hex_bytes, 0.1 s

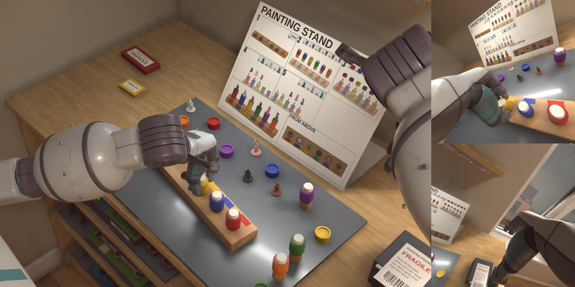R 325 597 622, 9 99 9, 82 -12 56, 119, tips 21 -14 152, 30 130 154, 6 130 155. L -31 922 829, 2 100 0, -33 1 -94, 26, tips 22 -33 153, 34 -79 155, 9 -79 155. Camera 997, 0 70 72, 100 0 0

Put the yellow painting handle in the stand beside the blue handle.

800800800800800800000800800800800800800800800800800800800800800800C71800800800800800800800800800
